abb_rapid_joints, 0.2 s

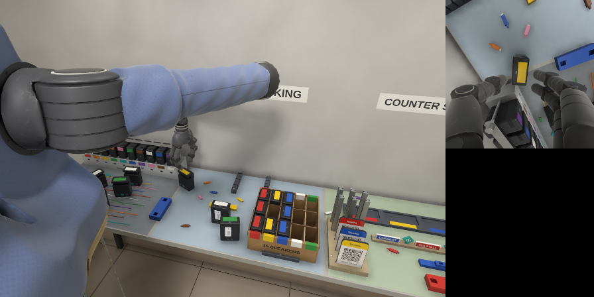R joints 80 41 -100 93 -73 -9 1, 775 -261 153, 0 1 -100, -77 64 0, 50, tips 0 -37 177, 15 36 178, -15 35 178. Torso joints 921. Base. Camera -378 -493 923, 86 4 -51, 3 -100 -1
MoveAbsJ [79.7,40.9,-100.1,92.8,-73.1,-8.6,1.1], vmax, fine, tool0;
g_MoveTo 49.7;
Set_thumb [0.0,-36.7,176.6];
Set_index [15.2,35.6,178.3];
Set_middle [-15.2,35.5,178.2];
Set_torso [921.3];
Set_base [0.0,0.0,0.0];

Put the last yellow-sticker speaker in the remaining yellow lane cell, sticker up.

MoveAbsJ [77.7,40.3,-100.4,91.0,-71.3,-9.8,0.1], vmax, fine, tool0;
g_MoveTo 49.6;
Set_thumb [0.0,-36.0,176.6];
Set_index [15.2,34.9,178.3];
Set_middle [-15.2,34.7,178.2];
